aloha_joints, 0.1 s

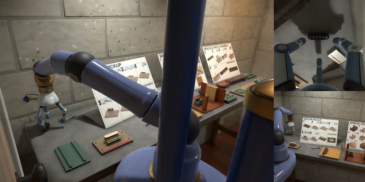R joints -40 61 -35 55 33 72 64, 619 257 41, -1 0 -100, 58 -81 -1, 83, tips 0 -50 146, 43 25 147, -43 25 147. Torso joints 528. Base. Camera -266 368 529, 77 -52 -38, -55 -83 2
[-0.696, 1.070, -0.619, 0.961, 0.571, 1.261, 1.118, 0.59, 0.000, -0.050, 0.146, 0.043, 0.025, 0.147, -0.043, 0.025, 0.147, 0.528, 0.000, 0.000, 0.000]

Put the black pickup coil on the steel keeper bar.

[-0.698, 1.071, -0.619, 0.967, 0.573, 1.254, 1.120, 0.59, 0.000, -0.050, 0.146, 0.043, 0.025, 0.147, -0.043, 0.025, 0.147, 0.528, 0.000, 0.000, 0.000]
